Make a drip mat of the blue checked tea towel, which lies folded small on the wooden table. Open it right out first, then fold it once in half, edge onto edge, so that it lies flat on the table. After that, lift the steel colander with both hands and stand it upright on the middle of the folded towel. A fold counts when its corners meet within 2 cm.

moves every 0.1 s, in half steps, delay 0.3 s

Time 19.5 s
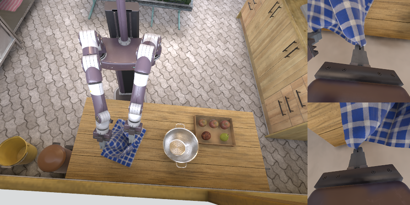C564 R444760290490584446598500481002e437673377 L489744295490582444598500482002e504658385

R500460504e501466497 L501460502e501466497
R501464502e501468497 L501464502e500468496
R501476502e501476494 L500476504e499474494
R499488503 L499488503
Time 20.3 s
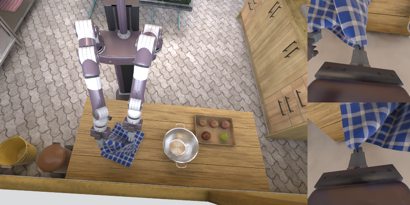C564 R443748290490584446598500481002e437659377 L489731295490582444598500483002e504643384

hold
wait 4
R501488502499492491500 L503488501497500499500
R502478499497484480500 L505480497496498500500
R499470498497482476500 L506474494494498501500
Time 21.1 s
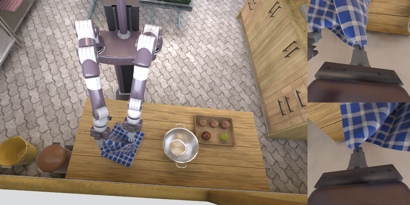C564 R443747290490584446598500481002e437659377 L489731295490582444598500482002e504643384

R488450491490486487500 L510458489489498502500
R475424482481492500500 L515438482483498503500
R471404480477494505500 L520418476479496504500
R466392479474494507500 L525406475476494503500
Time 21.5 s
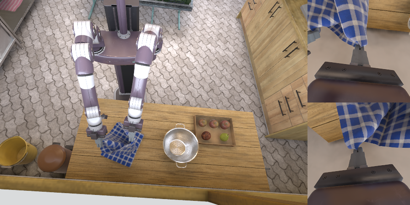C564 R443743289506583444599487492002e433652375 L490726294490580440599500483002e504642385

R465388477473496510500 L525404473473494502500
R464390475473498510500 L523404469473496502500
R466388472470498509500 L523402465473496505500
R469388472470498509500e487464517 L523402465473496505500e508490505
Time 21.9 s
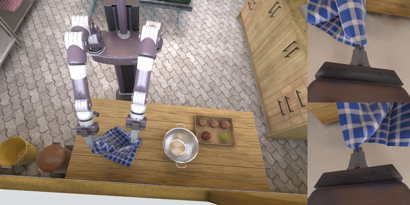C564 R436721284507572430599490499002e428642381 L494708288490568428599499486002e507635389

R469386469469500507500e488464512 L521400466472496503500e511490510
R471388468470502504500 L521402466469496503500e508494505
R475388466467502504500 L519404462469496503500e509500499
R478384464465502505500 L517400459467496504500e507504493
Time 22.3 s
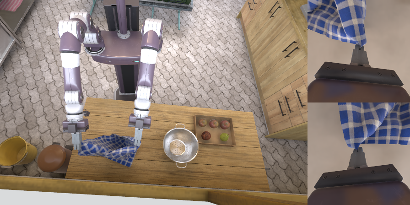C564 R428694276503552415600497502002e424631387 L499684279491549413599500490002e510630394

R482386464466502502500 L517402459467496504500
R484388463465502500500 L516402457467496504500
R485384460463504501500 L516400457466496502500
R488386461463504501500 L514400458466498502500
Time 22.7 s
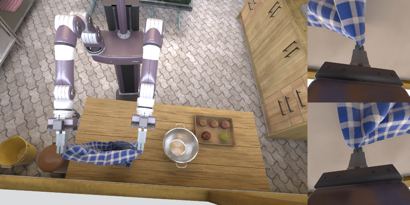C564 R423669267501530405600500501002e423629389 L503663269493527404600500493002e512630393

R490394464465502500500 L512408462466498502500
R490404469467500499500 L510416466469498503500
R491424477474500500500 L508434474476498503500
R494446487481502500500 L507452484484498501500
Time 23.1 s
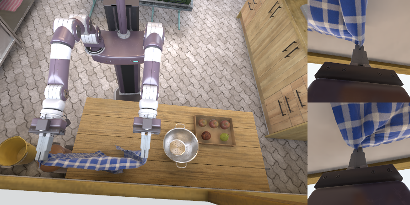C564 R420644258499504400600500499002e422632385 L506641259495503400600500495002e512636387

R498470497 L504474495490500499500
R501488502496500500500
L502498508
L501498506
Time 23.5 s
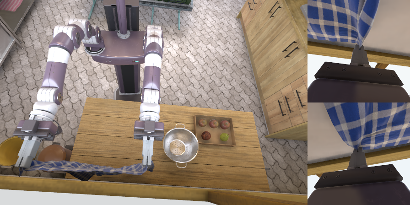C564 R419633253498490401600500498002e421635381 L507631254495490401600500495002e512644382

hold
hold
R502498503
hold
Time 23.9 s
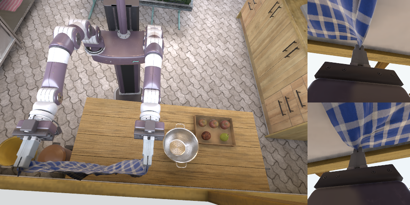C564 R419632253498488401600500498002e421636381 L507630255495489401600500495002e513644382

R502506518503500501500 L502508518503500501500
R500522538506500501500 L501522537507500500500
R499538559510500501500 L500536561509500499500
R498552577513500499500 L499552578513500499500
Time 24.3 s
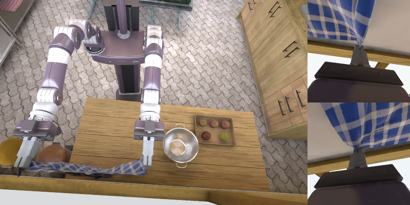C564 R419633254498489401600500498002e421634382 L507632255495490401600500495002e513642383

R498560584516500499500 L499562585518500498500
R498564584519502500500 L500564584518500498500
R497570579521502499500 L499570578519502500500
R498576574521500499500 L498576574522502498500
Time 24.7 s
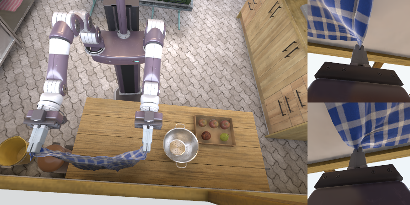C564 R418644269498498400600500498002e421625394 L506643271495499400600500495002e513627396

R498580569523500500500 L497580572524500497500
R496584570526502500500 L498584569525500499500
R496584570528502499500 L498584569525502499500
R497584568528500499500 L498584569527502498500
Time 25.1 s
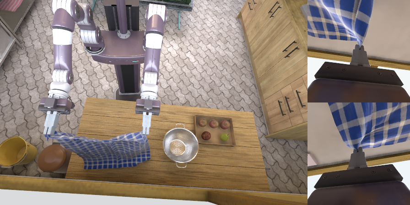C564 R418661286497514401600500497002e421620405 L506659288494514401600500494002e513620407

R497586568528500499500 L500584568527502498500
R497588568528502499500 L500586568529502498500
R498590569529502498500 L500588568531500497500
R498588569532502499500 L498588569531500497500
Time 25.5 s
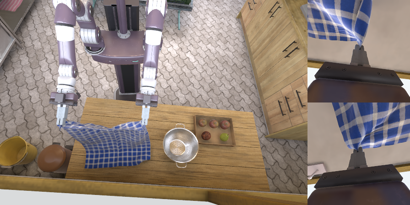C564 R417680301497533406600500497002e421618411 L505678303493533406600500492002e513617412

R497588568535500500500 L498586569534502498500
R498588569537500499500 L498588569536502497500
R498590569537502499500e499504498 L498588569536502497500e496500486
R497588568537502499500e498506485 L498586569536502497500e498498489
